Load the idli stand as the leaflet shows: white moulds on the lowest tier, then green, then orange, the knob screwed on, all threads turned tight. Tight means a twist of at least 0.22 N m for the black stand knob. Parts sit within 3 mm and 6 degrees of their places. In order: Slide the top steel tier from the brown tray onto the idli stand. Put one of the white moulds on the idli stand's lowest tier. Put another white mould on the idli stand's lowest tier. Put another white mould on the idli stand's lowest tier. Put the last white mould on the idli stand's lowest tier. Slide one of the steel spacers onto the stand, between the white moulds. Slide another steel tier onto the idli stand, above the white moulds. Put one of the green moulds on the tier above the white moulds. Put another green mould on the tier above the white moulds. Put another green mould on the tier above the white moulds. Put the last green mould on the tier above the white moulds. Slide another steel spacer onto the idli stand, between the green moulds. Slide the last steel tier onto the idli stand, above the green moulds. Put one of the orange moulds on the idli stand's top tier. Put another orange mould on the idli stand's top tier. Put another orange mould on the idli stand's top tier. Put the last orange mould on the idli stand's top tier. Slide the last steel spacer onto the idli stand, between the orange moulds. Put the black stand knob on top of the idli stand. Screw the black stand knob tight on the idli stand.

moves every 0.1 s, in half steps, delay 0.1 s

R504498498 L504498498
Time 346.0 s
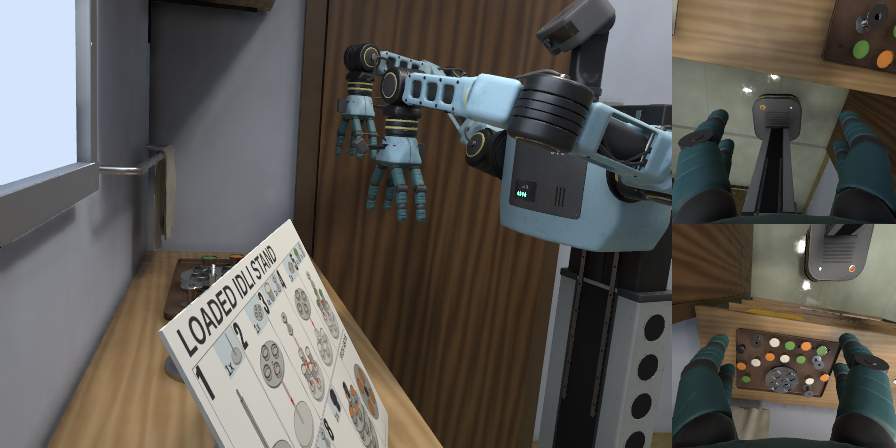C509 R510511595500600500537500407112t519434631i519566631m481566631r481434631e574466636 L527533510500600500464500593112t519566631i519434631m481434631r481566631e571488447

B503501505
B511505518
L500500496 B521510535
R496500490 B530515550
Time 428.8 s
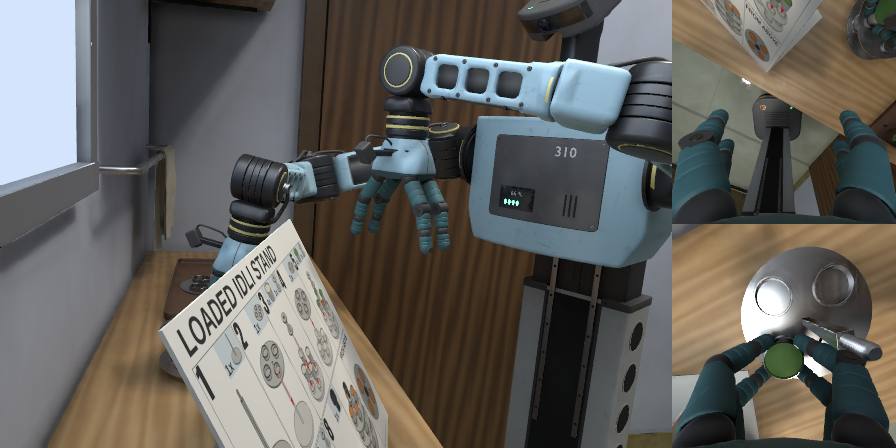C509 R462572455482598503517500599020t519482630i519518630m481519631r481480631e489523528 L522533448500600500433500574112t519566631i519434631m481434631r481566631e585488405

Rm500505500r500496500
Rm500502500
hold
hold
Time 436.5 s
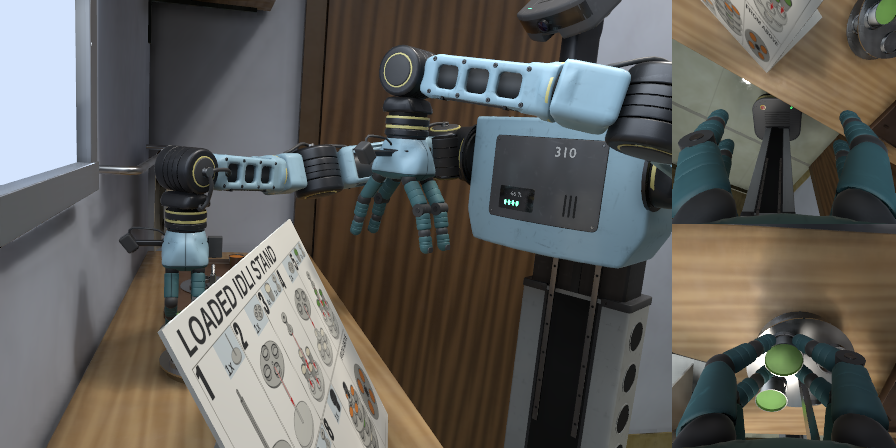C509 R445572455500600500474500596017t519484630i519517630m481518630r481481630e491519517 L522533448500600500433500574112t519566631i519434631m481434631r481566631e585488405

Rt500497500i500503500m500503500r500497500
Rt500495500i500505500m500505500r500495500
Rt499493500i500507500m500507500r500494500
R503498499t499494501i500506501m500505501
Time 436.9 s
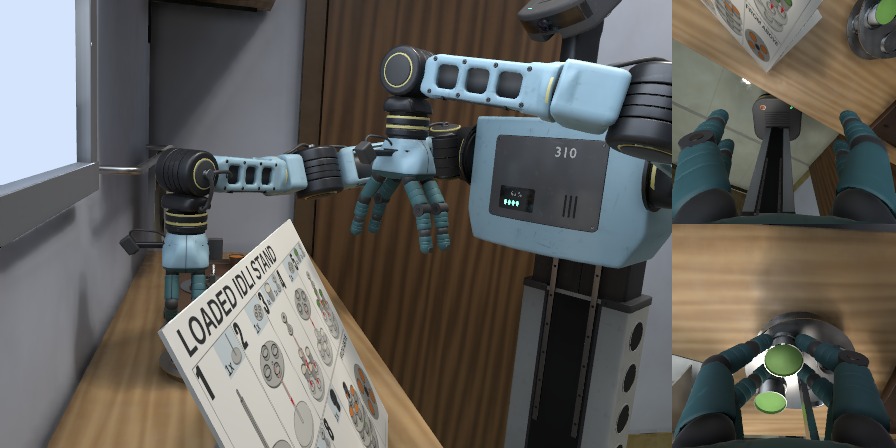C509 R445572455500600500474500597024t519480630i519520630m481522630r481478630e491519517 L522533448500600500433500574112t519566631i519434631m481434631r481566631e585488405

Ri500503501m500502501r500498501
hold
hold
hold
R504480501
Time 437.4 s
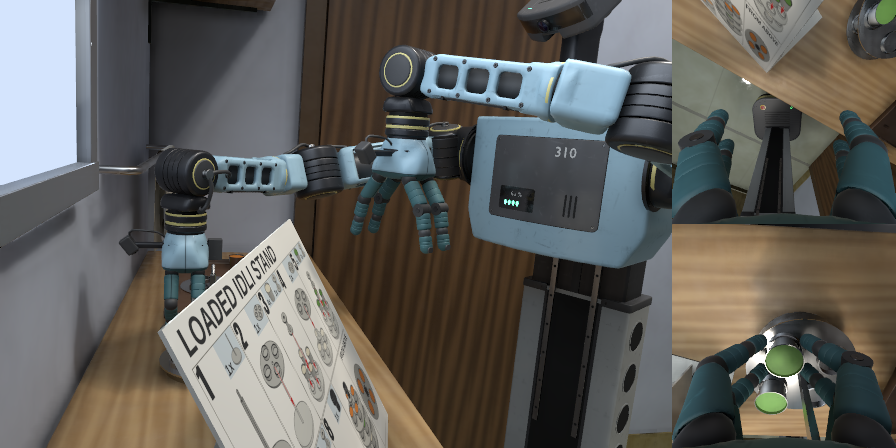C509 R445572455500600500474500597033t518475631i519525631m481525631r481475631e491519517 L522533448500600500433500574112t519566631i519434631m481434631r481566631e585488405

R502462507500504500500
R494452534500512500500
R487458566500520500500
R481472601500528500500
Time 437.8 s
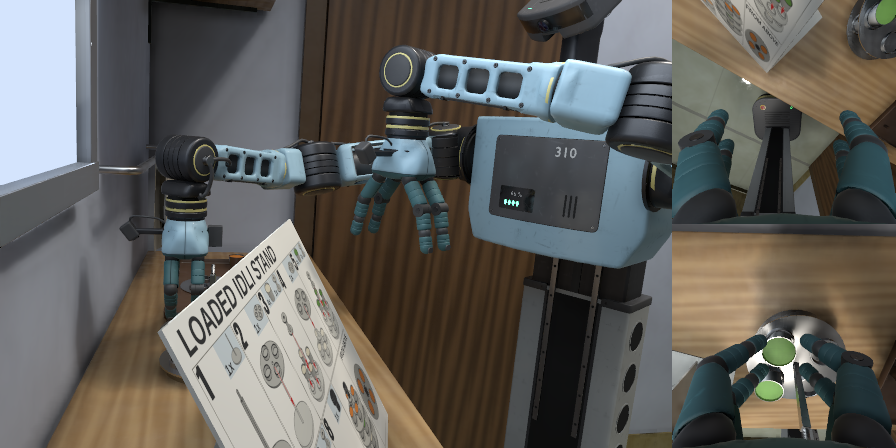C509 R445566458500600500478500597033t518475631i519525631m481525631r481475631e490517519 L522533448500600500433500574112t519566631i519434631m481434631r481566631e585488405

R480484622500532500500
R484494634501534498500
R491498639501534498500
R499504640503536499500
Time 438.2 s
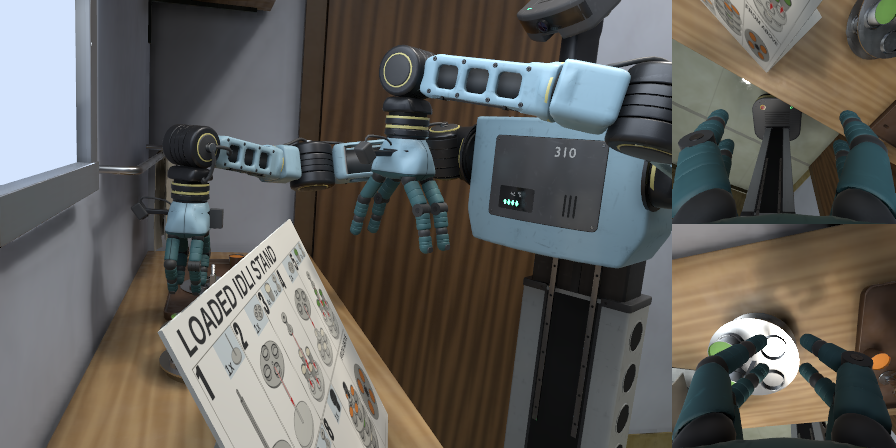C509 R441564482500600499499501600033t518475631i519525631m481525631r481475631e488518543 L522533448500600500433500574112t519566631i519434631m481434631r481566631e585488405

R508508639503536499500
R517512638501536498500
R525514638501536498500
R534516637501536498500
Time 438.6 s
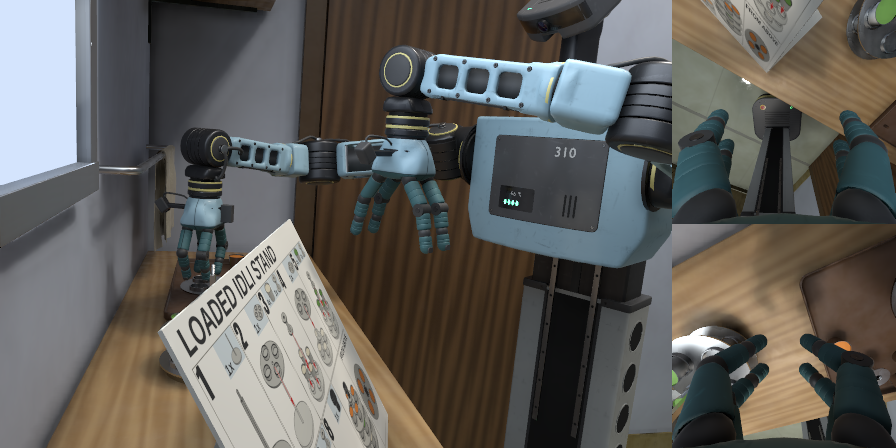C509 R442565503499600499518501598033t518475631i519525631m481525631r481475631e491517559 L522533448500600500433500574112t519566631i519434631m481434631r481566631e585488405

R539516635501536498500
R547516631501536498500
R552518629501536498500
R560518625501534498500
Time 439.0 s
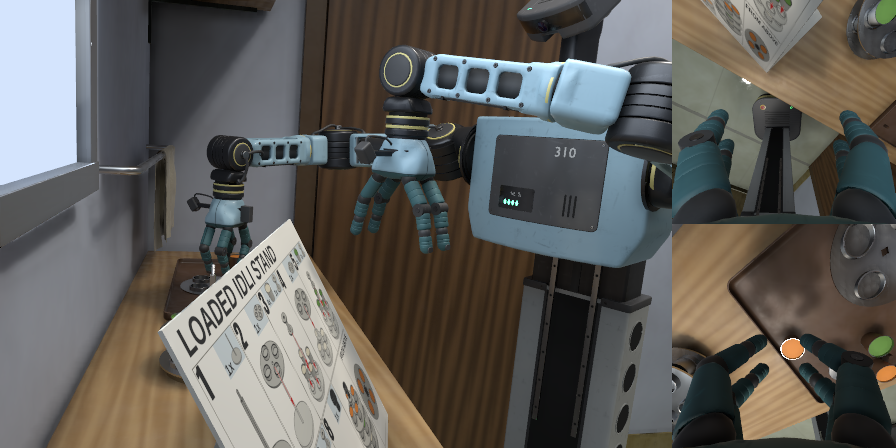C509 R450569529499600500541501591033t518475631i519525631m481525631r481475631e504506583 L522533448500600500433500574112t519566631i519434631m481434631r481566631e585488405

R564520625501534498500
R569520622501536498500
R572520621501536498500i500501500
R575518618501536498500e585438536
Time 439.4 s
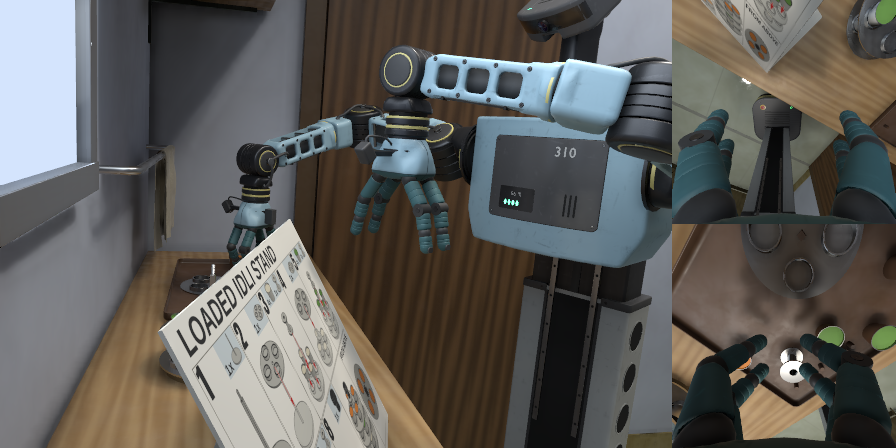C509 R461573550499600500560501580033t518475631i519525631m481525631r481475631e519492594 L522533448500600500433500574112t519566631i519434631m481434631r481566631e585488405

R578520615501534498500e587446531
R578520608501534498500
R575520601501532498500
R559518578501528498500
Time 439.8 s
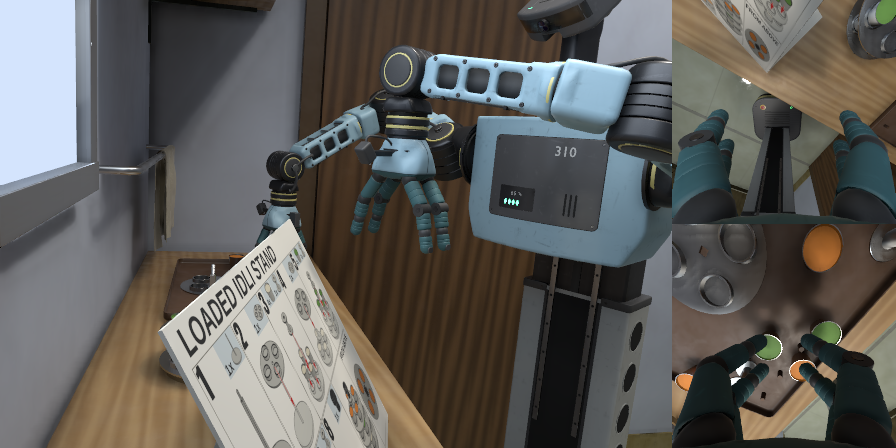C509 R474576570500600500575500566034t518475631i519525631m481525631r481475631e534483599 L522533448500600500433500574112t519566631i519434631m481434631r481566631e585488405

R542514555500520500500
R524510528500512500500
R512504513
hold
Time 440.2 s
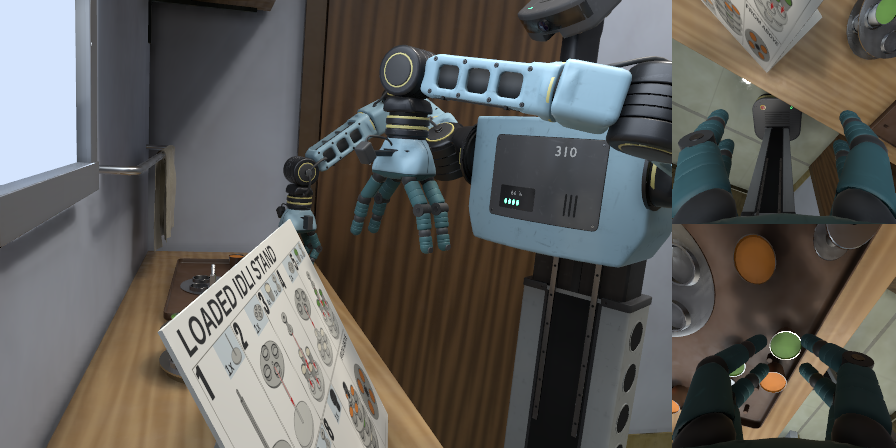C509 R479579577499600500581501559034t518475631i519525631m481525631r481475631e539480599 L522533448500600500433500574112t519566631i519434631m481434631r481566631e585488405

hold
hold
R504514499
R504530499t500505500i500495500m500495500r500505500
R504540499
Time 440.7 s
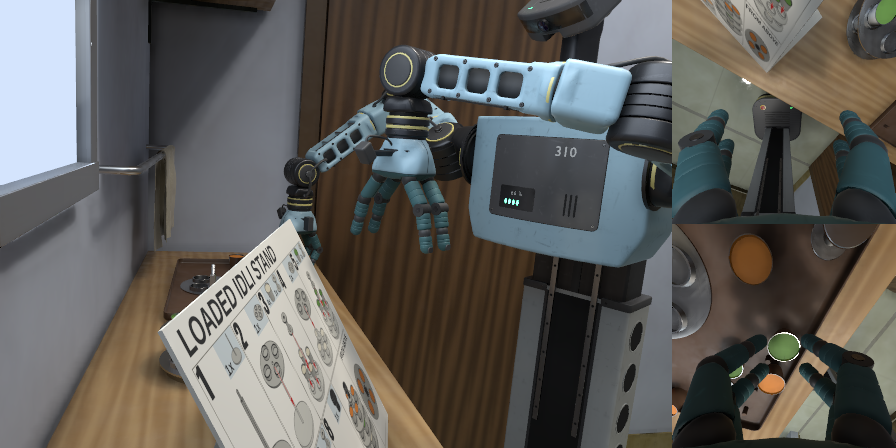C509 R479580577500600500581500559034t518475631i519525631m481525631r481475631e539480599 L522533448500600500433500574112t519566631i519434631m481434631r481566631e585488405

R503536499t500505500i500495500m500495500r500505500
R504522501t500505500i500495500m500495500r500505500
R504510501t500501500i500498500m500498500r500502500
Rt500504499i500493498m500493498r500507498
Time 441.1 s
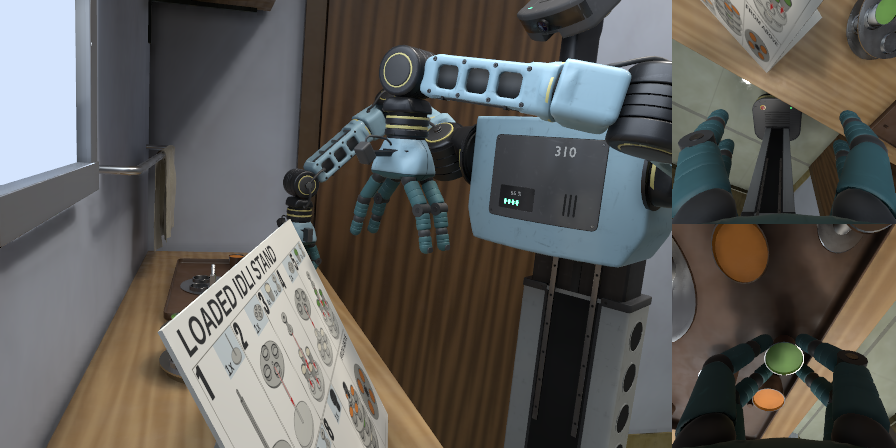C509 R480586577500600500581500559022t518481631i519519631m481520631r481481631e535482599 L522533448500600500433500574112t519566631i519434631m481434631r481566631e585488405

Rt500507497i500488495m500487495r500513495
Rt500510496i500485494m500485494r500516494
Ri500487495
R503498499t500508497r500514495
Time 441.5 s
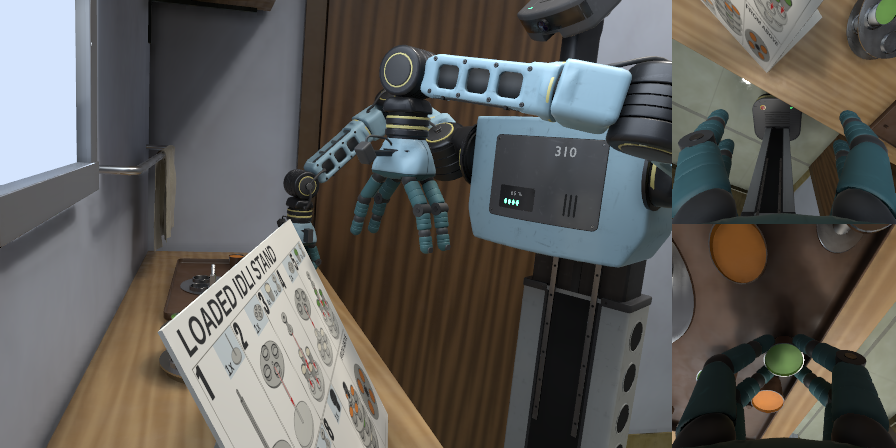C509 R480586577500600500581500559017t519483630i519517630m481517630r481483630e535482599 L522533448500600500433500574112t519566631i519434631m481434631r481566631e585488405

R503494499r500513495
R501474498500502500500e511500504
R498452493500504500500
R484436469500512500500
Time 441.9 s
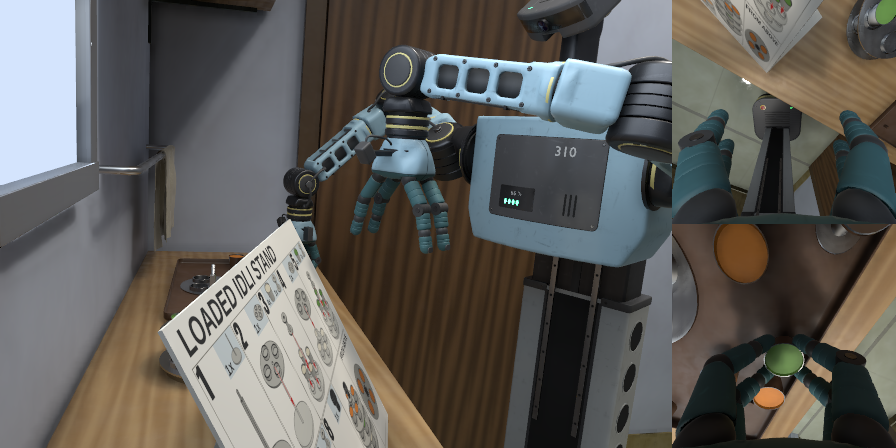C509 R479584577500600500581500558017t519483630i519517630m481517630r481483630e536482599 L522533448500600500433500574112t519566631i519434631m481434631r481566631e585488405

R471432439500520500500
R456438408500526500500
R450450389500530500500
R452462377498530499500
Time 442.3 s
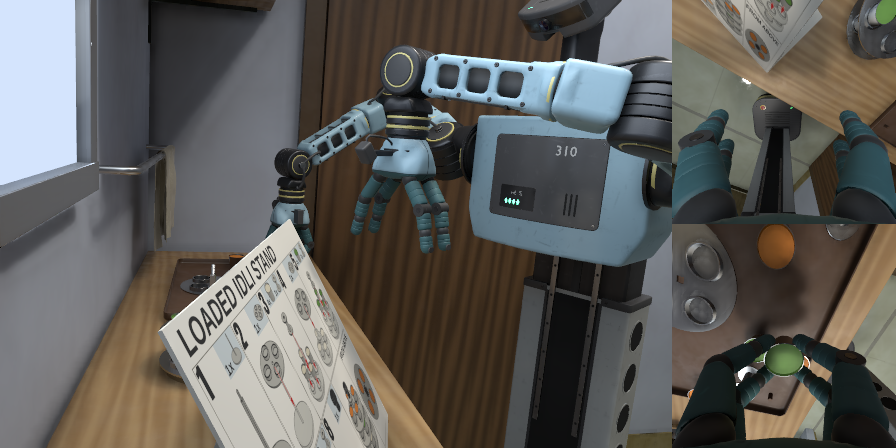C509 R472572563500600501589500546017t519484630i519517630m481517630r481483630e532482598 L522533448500600500433500574112t519566631i519434631m481434631r481566631e585488405

R459470371498530499500e419552478
R466476367498530499500
R473480365500532500500
R478484365499532502500
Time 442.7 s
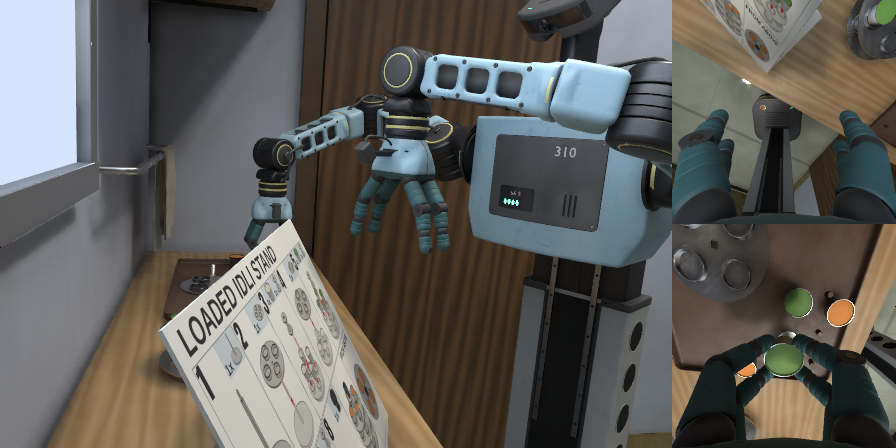C509 R465567540500600501596499529017t519484630i519517630m481517630r481483630e517492593 L522533448500600500433500574112t519566631i519434631m481434631r481566631e585488405

R485486363499532502500
R490488361499530502500
R494492360500530500500
R499494360497532501500
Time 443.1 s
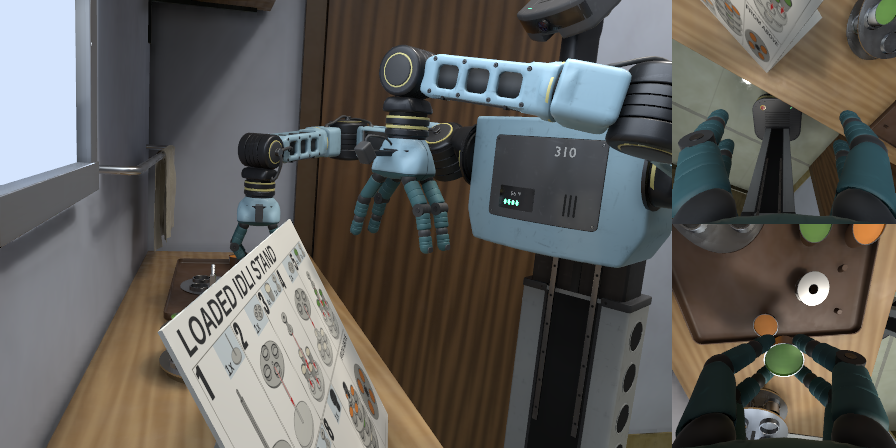C509 R463565516500600501599500510017t519484630i519517630m481517630r481483630e502508581 L522533448500600500433500574112t519566631i519434631m481434631r481566631e585488405

R501498360497532501500e439580389
R505498362499532502500e448564382
R506502362499530502500e457554375
R507506367499530502500e468542376
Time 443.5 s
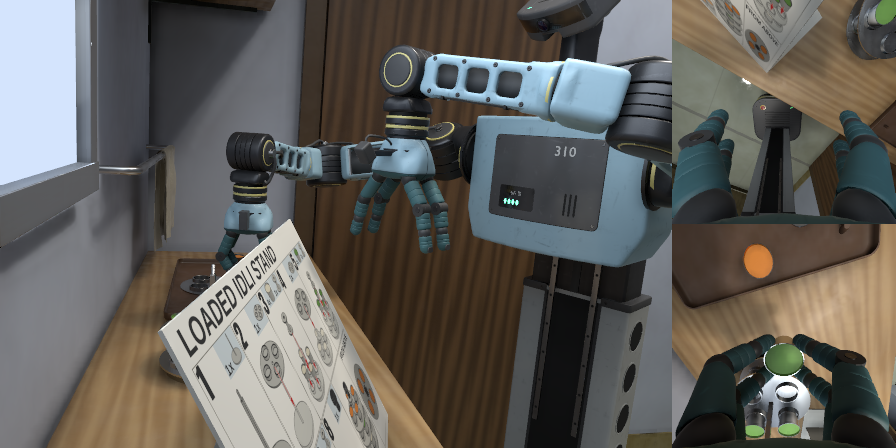C509 R462565492501600500600499490017t519484630i519517630m481517630r481483630e492521561 L522533448500600500433500574112t519566631i519434631m481434631r481566631e585488405

R506510375499528502500e478530382
R503512401499522502500
R503512431499516502500
R502510465
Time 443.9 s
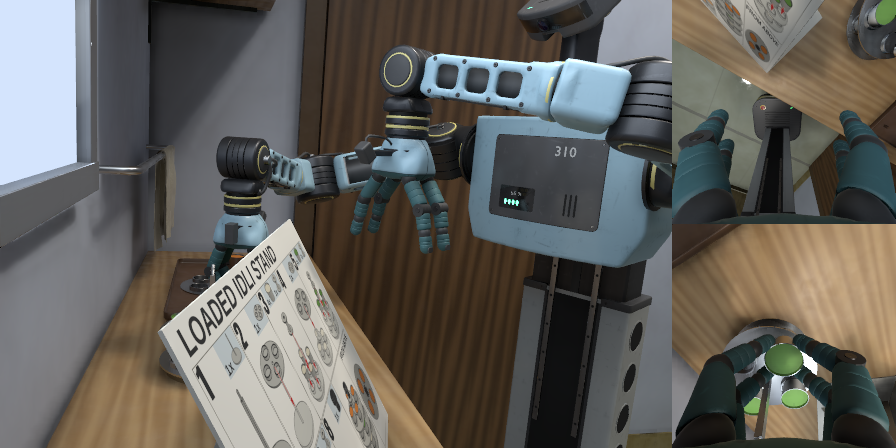C509 R463567474501600501597499477017t519484630i519517630m481517630r481483630e490525546 L522533448500600500433500574112t519566631i519434631m481434631r481566631e585488405

hold
hold
R502498501499500502500
hold
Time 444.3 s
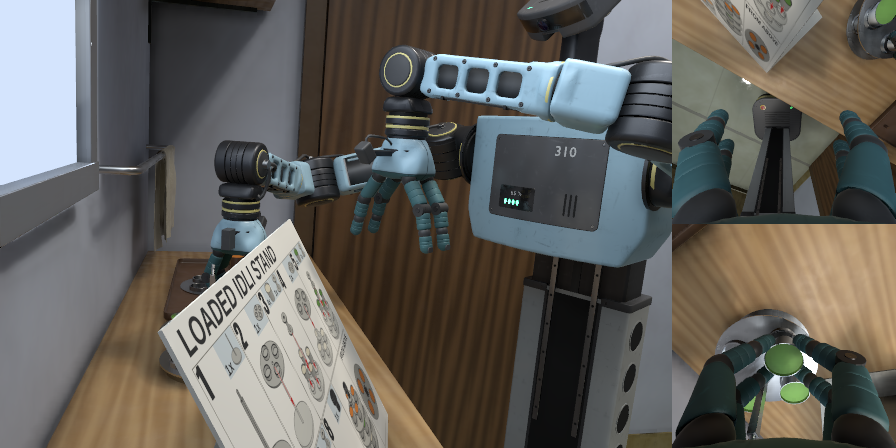C509 R463568471500600500597500474017t519484630i519517630m481517630r481483630e490526542 L522533448500600500433500574112t519566631i519434631m481434631r481566631e585488405

hold
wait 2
R502506501
R501512503
R501518503
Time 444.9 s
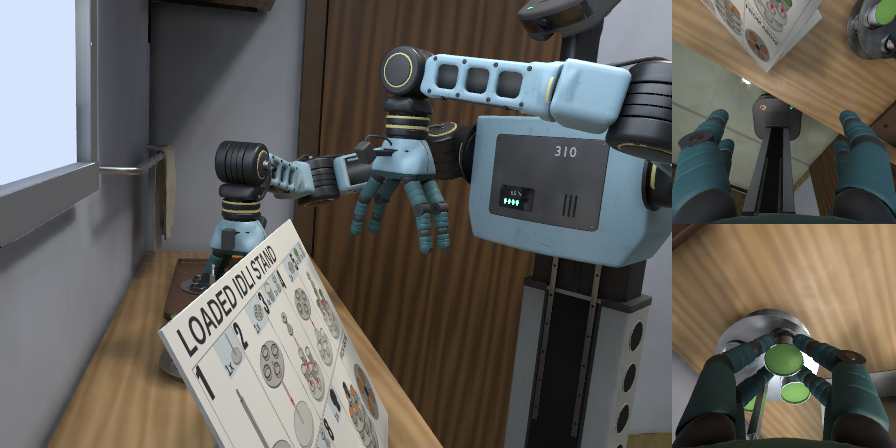C509 R463569471500600500597500474017t519484630i519517630m481517630r481483630e490526542 L522533448500600500433500574112t519566631i519434631m481434631r481566631e585488405

R502518501t500505498i501491497m501490496r501510496
R502512501t500502500i500497499m500497499r500503499
Rt500499500i500501500m500501500r500499500
Rt500497500i500503500m500503500r500497500
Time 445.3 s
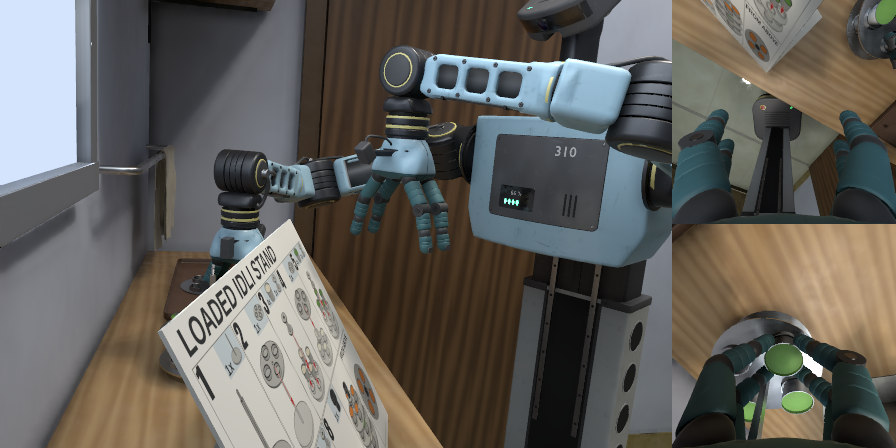C509 R462572471500600500597500474019t519483630i519518630m481518630r481482630e490527542 L522533448500600500433500574112t519566631i519434631m481434631r481566631e585488405

Rt500495500i500505500m500505500r500495500
Ri500504500m500504500
Rt500498500
Rt500498500i500502500m500502500r500498500
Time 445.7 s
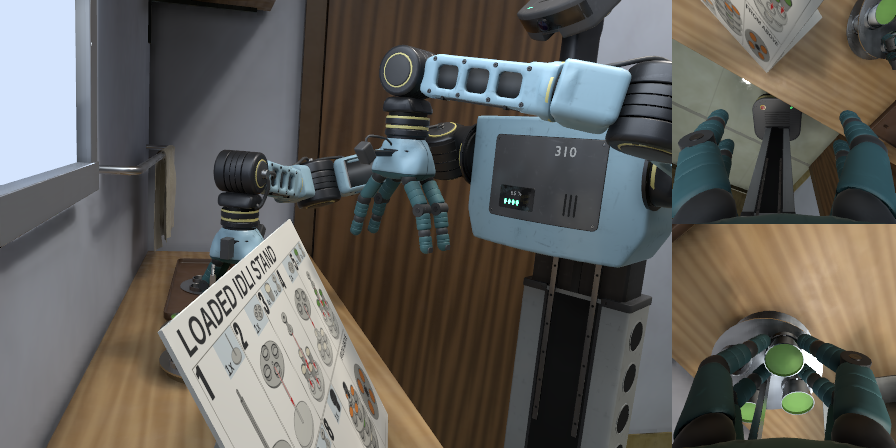C509 R462572471500600500597500474029t519477630i519523630m481523630r481477631e490527542 L522533448500600500433500574112t519566631i519434631m481434631r481566631e585488405

Ri500502500r500498500
Rt500498501i500502501m500502501
Rt500498501
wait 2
R504480499
R502464505
R503454529500498500500
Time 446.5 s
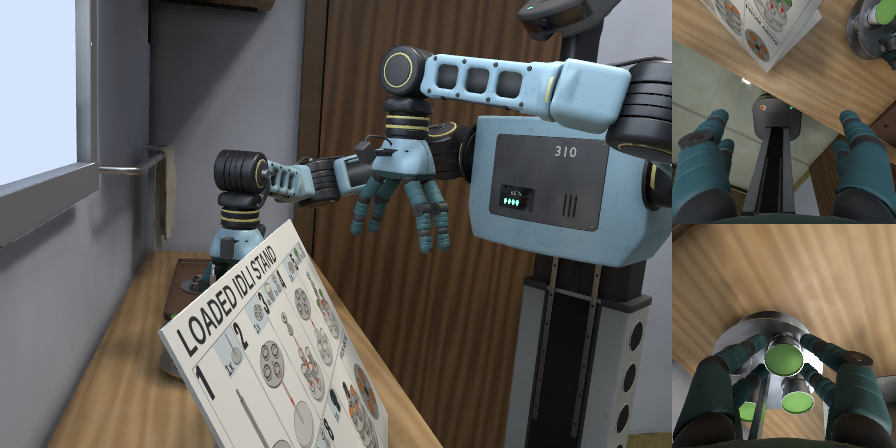C509 R462571471500600500597500474033t519475631i519525631m481525631r481476631e490527542 L522533448500600500433500574112t519566631i519434631m481434631r481566631e585488405

R501460558500496500500
R499472593500492500500
R499484616500490500500
R499494629501488498500
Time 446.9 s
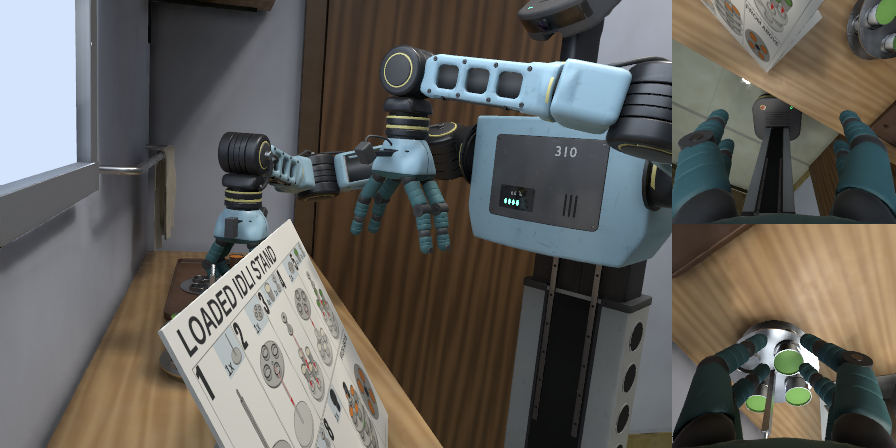C509 R462564482499600500597500477033t519475631i519525631m481525631r481476631e491522555 L522533448500600500433500574112t519566631i519434631m481434631r481566631e585488405

R500502632501488498500
R500508632501486498500
R502514632503486499500
R506518634503484499500
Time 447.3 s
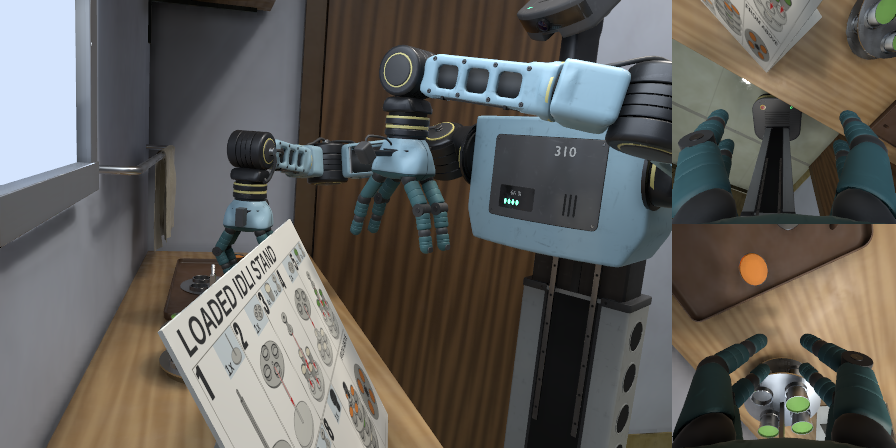C509 R461565502500600499599500484033t519475631i519525631m481525631r481476631e496516571 L522533448500600500433500574112t519566631i519434631m481434631r481566631e585488405

R508520632502486501500
R511522631500486500500
R514522628500488500500
R518524628501488498500
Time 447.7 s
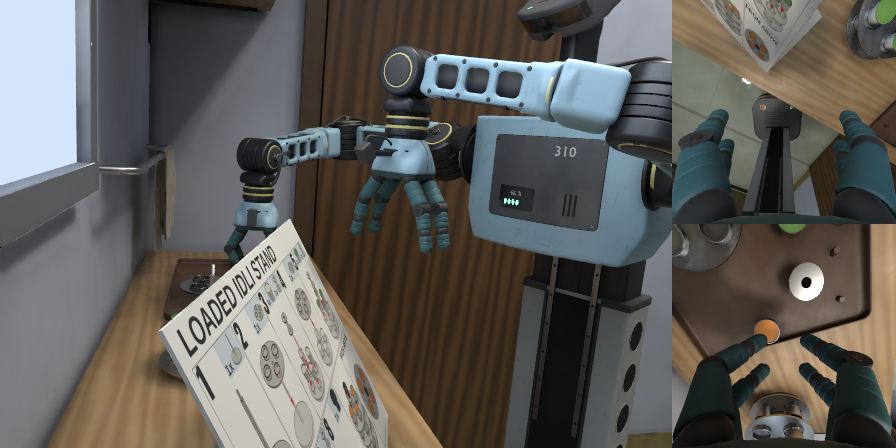C509 R462569525499600500600501493033t519475631i519525631m481525631r481476631e507501587 L522533448500600500433500574112t519566631i519434631m481434631r481566631e585488405

R521526626500488500500e568436537
R525528621500490500500
R524528611500492500500
R521526584502492501500
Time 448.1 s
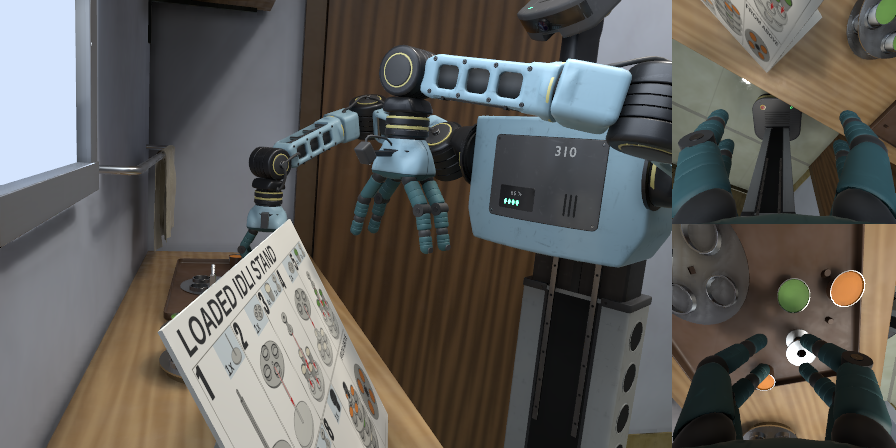C509 R466574550500600499600500501033t519475631i519525631m481525631r481476631e522487595 L522533448500600500433500574112t519566631i519434631m481434631r481566631e585488405

R515524554
R510516527502496501500
hold
hold
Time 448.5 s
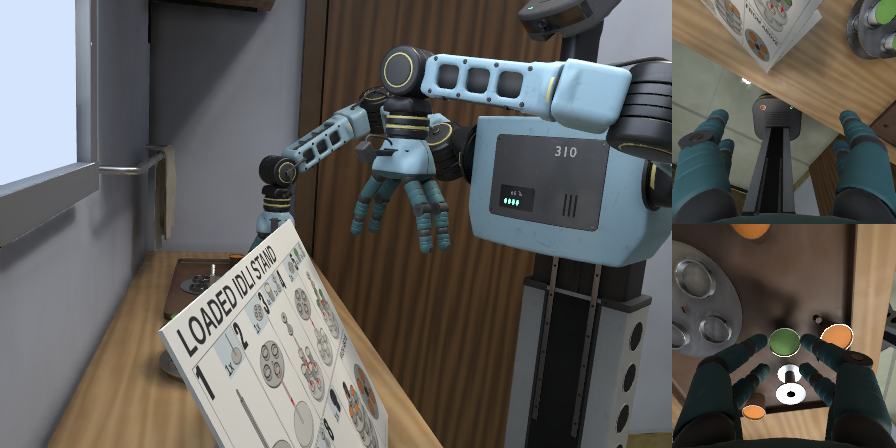C509 R468578559500600499600500504033t519475631i519525631m481525631r481476631e524485595 L522533448500600500433500574112t519566631i519434631m481434631r481566631e585488405

hold
R502498501
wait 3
R503516499
R503532499t500505500i500495500m500494500r500504501
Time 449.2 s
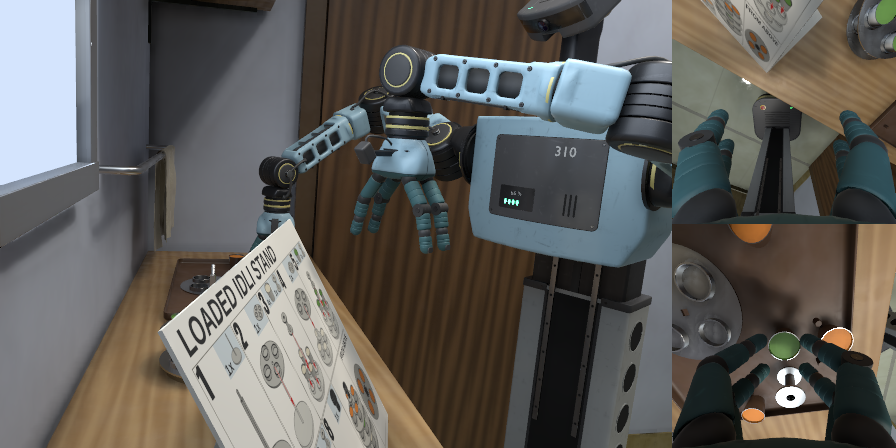C509 R468579560500600500600500504033t519475631i519525631m481525631r481476631e524485595 L522533448500600500433500574112t519566631i519434631m481434631r481566631e585488405

R503540499
R503536499t500505500i500494500m500494500r500504500
R502522501t500505500i500494500m500495500r500505500
Rt500503499i500496499m500495499r500505499
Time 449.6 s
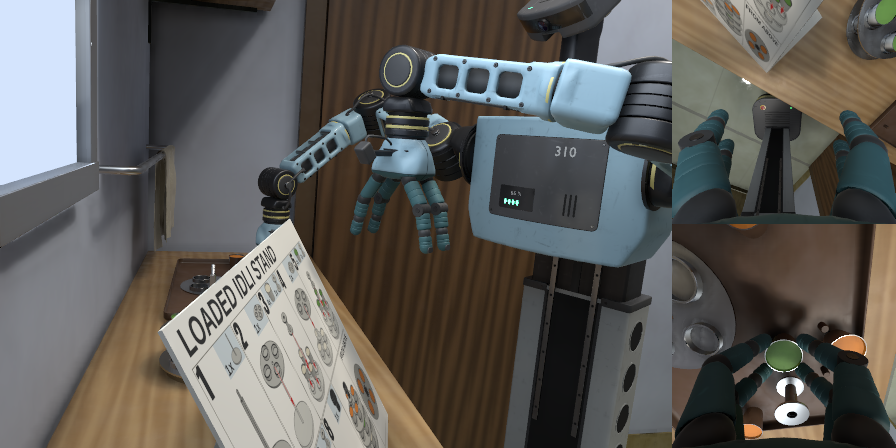C509 R468585559500600500600500504024t519480631i519520631m481520632r481479631e522487595 L522533448500600500433500574112t519566631i519434631m481434631r481566631e585488405

Rt500506497i500491496m500490496r500510496
Rt500509496i500486494m500484493r500515494
Ri500486494r500515494
Ri500487495
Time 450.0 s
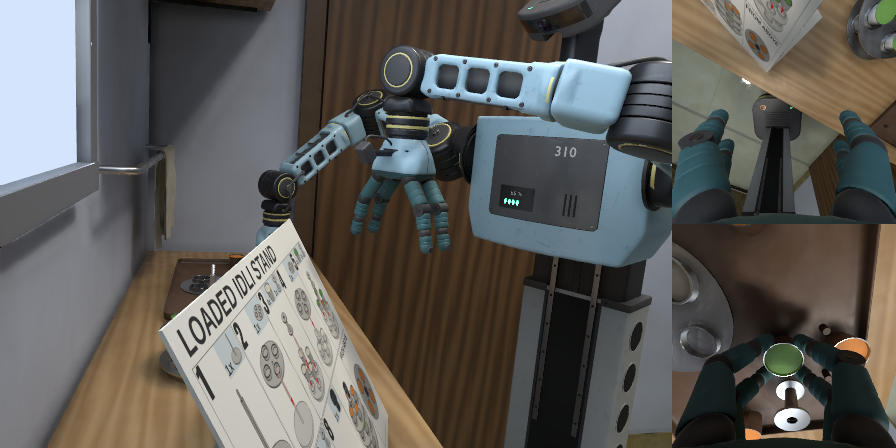C509 R468586560500600500600500504017t519483630i519516630m481516630r481482630e521487594 L522533448500600500433500574112t519566631i519434631m481434631r481566631e585488405

hold
R503494499
R503478499m500487495
R498458495500498500500
R479442476500496500500
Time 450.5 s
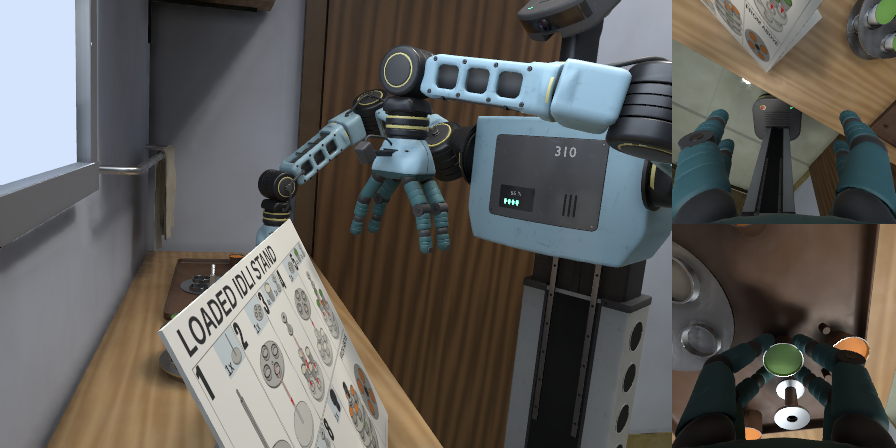C509 R468585559500600500600500504017t520483630i519516630m481516630r481482630e521487594 L522533448500600500433500574112t519566631i519434631m481434631r481566631e585488405

R459436449500494500500
R441442422500492500500
R435450403500492500500
R438460389500492500500
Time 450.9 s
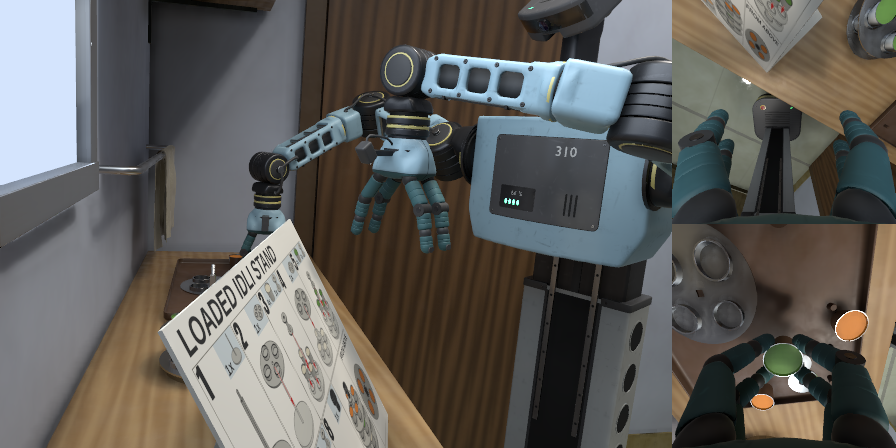C509 R460574550500600500600500508017t520483630i519516630m481516630r481482630e516492592 L522533448500600500433500574112t519566631i519434631m481434631r481566631e585488405

R446466383500492500500
R455472376500492500500
R464476373499492502500
R473480367499492502500e433590406
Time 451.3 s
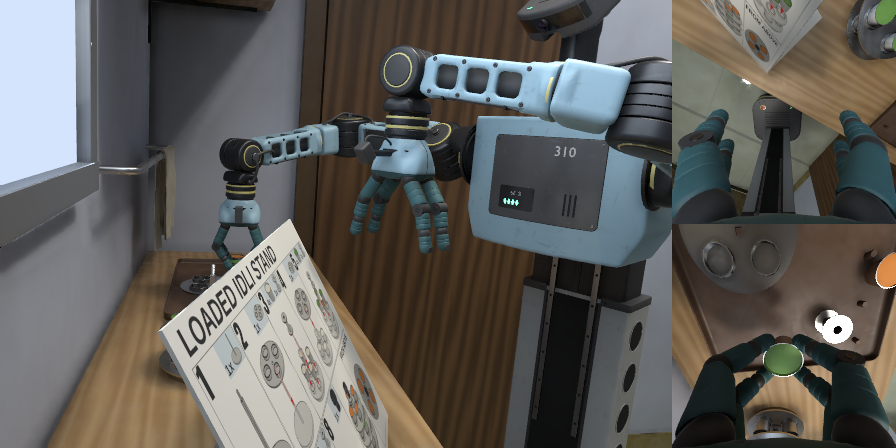C509 R450568530501600500599499513017t520483630i519516630m481516630r481483630e502508582 L522533448500600500433500574112t519566631i519434631m481434631r481566631e585488405

R480484364499492502500e439572396
R487488362501492503500
R494492362501492503500
R498496361501492503500
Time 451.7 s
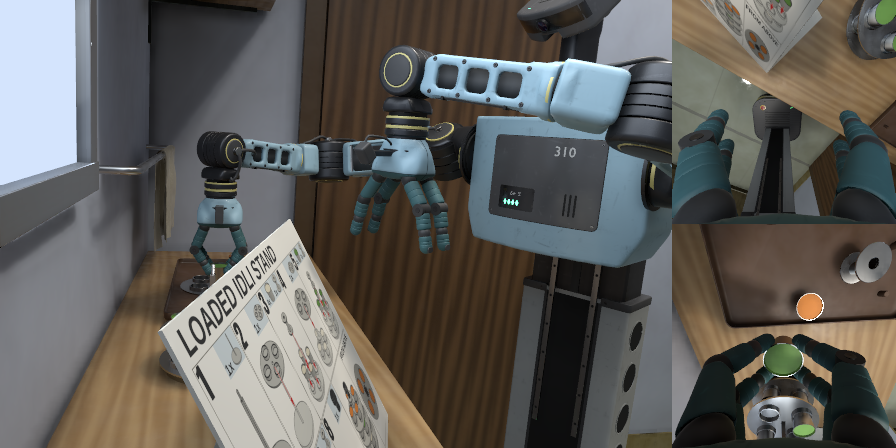C509 R446566506501600500598499518017t520483630i519516630m481516630r481483630e493519563 L522533448500600500433500574112t519566631i519434631m481434631r481566631e585488405

R502500363499492502500
R504504368499490504500
R505508379499490504500
R504510404
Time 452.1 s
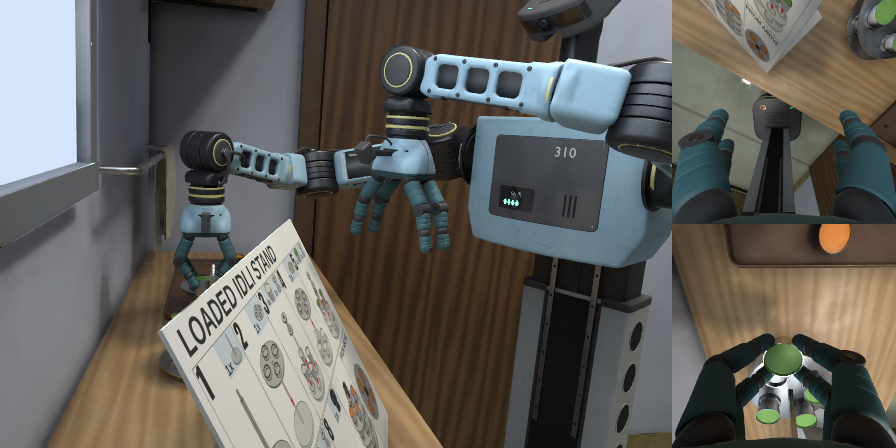C509 R446566483501600500597499523017t520483630i519516630m481516630r481483630e489523542 L522533448500600500433500574112t519566631i519434631m481434631r481566631e585488405

R504512434499494502500
R502510465
hold
hold
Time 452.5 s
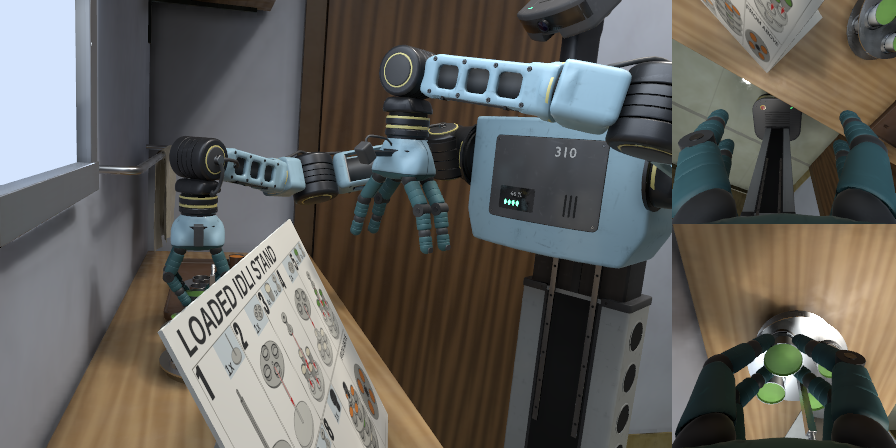C509 R446568472501600501597499526017t520483630i519516630m481516630r481483630e489523534 L522533448500600500433500574112t519566631i519434631m481434631r481566631e585488405

hold
R504498501499500502500
hold
hold
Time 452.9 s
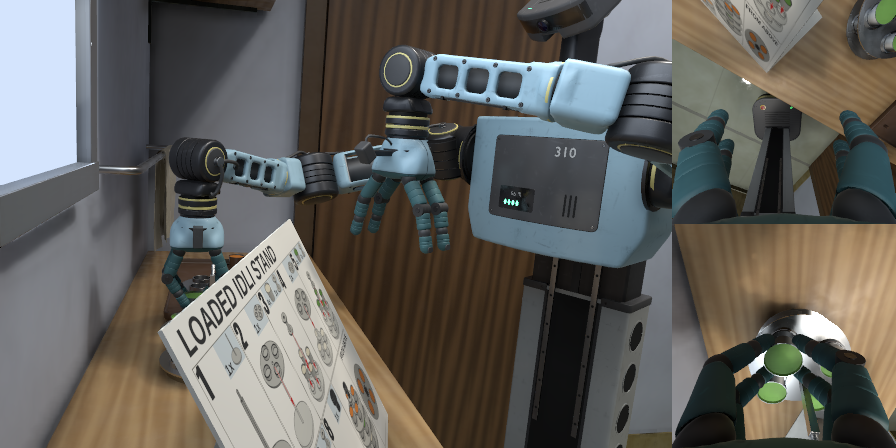C509 R446568471500600500597500526017t520483630i519516630m481516630r481483630e489523534 L522533448500600500433500574112t519566631i519434631m481434631r481566631e585488405

hold
R504506501
R504512501
R504518501
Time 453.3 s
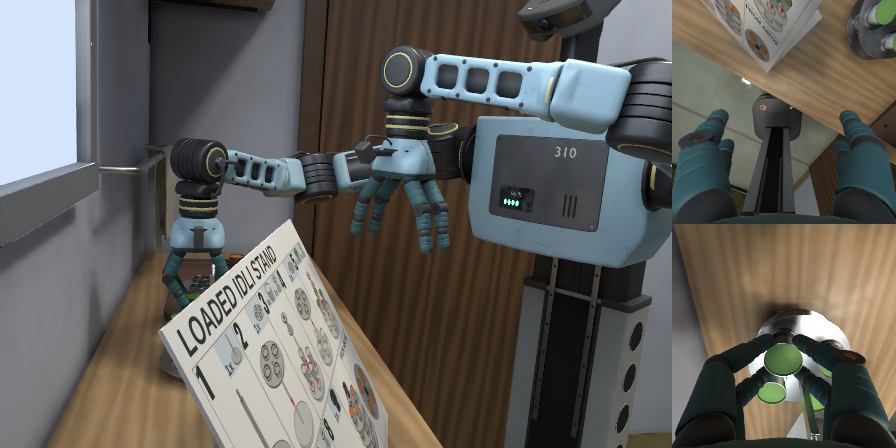C509 R446570471500600500597500526017t520483630i519516630m481516630r481483630e489524534 L522533448500600500433500574112t519566631i519434631m481434631r481566631e585488405

R504516501t499506498i501491497m501490496r501510496
R504512499t500502499i500497499m500497499r500504499
Rt500499500i500501500m500501500r500499500
Rt500497500i500503500m500503500r500497500
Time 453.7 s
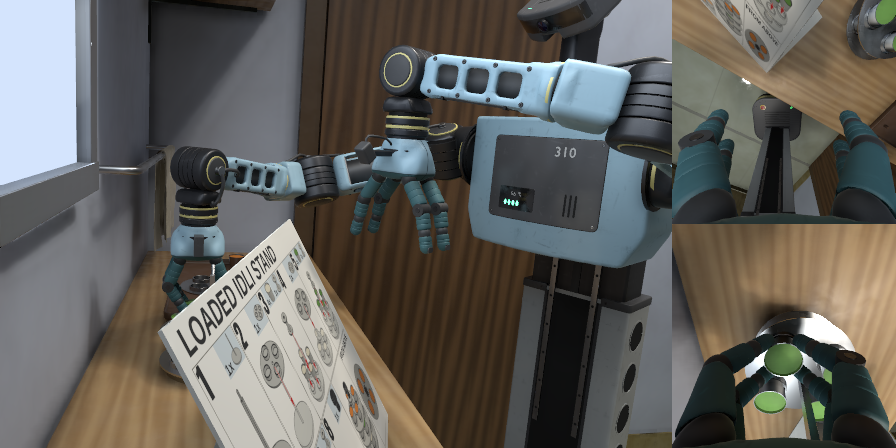C509 R446572471500600500597500526019t520482630i519517630m481517630r481482630e489525535 L522533448500600500433500574112t519566631i519434631m481434631r481566631e585488405

Rt500496500i500504500m500504500r500495500
hold
hold
Rt499498500i500503500m500503500
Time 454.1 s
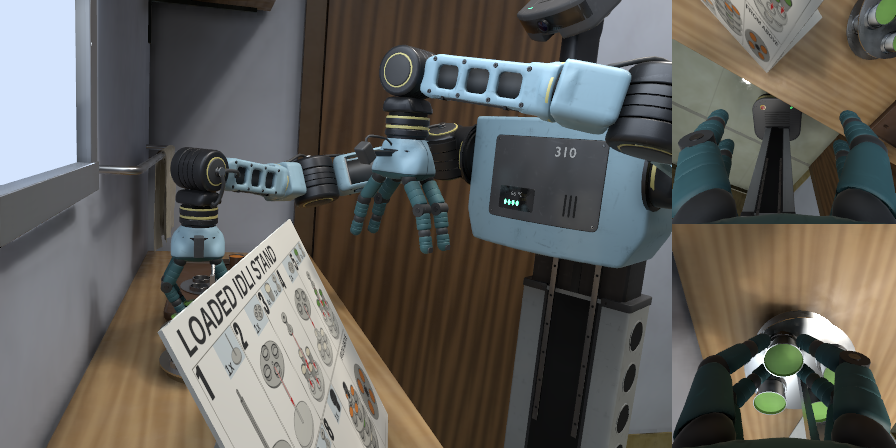C509 R446572471500600500597500526027t519478630i519522630m481522630r481477630e489525535 L522533448500600500433500574112t519566631i519434631m481434631r481566631e585488405

Rt499497501i500503501m500503501r500498501
Ri500503501m500503501
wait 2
R502480501i500501500m500501500
R502464505t500496500i500504500m500504500r500497500
R504454525
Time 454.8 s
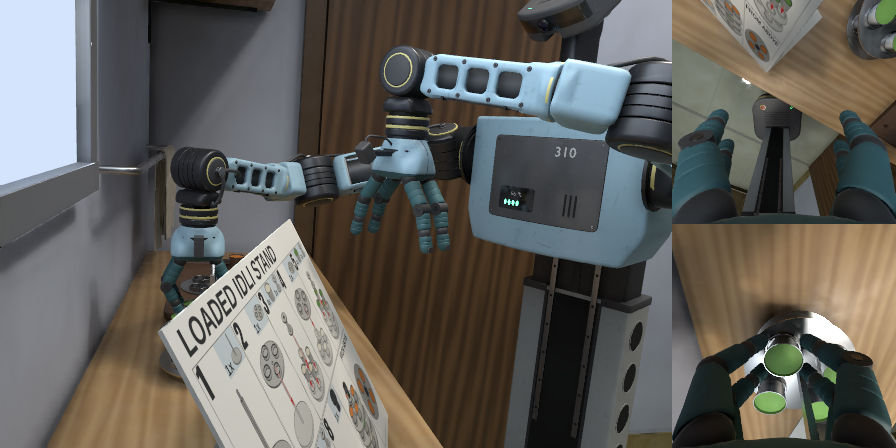C509 R446572471500600500597500526032t519476631i519524631m481524631r481475631e489525535 L522533448500600500433500574112t519566631i519434631m481434631r481566631e585488405

R507460551r500497500
R512470585500498500500
R517484608
R525498621
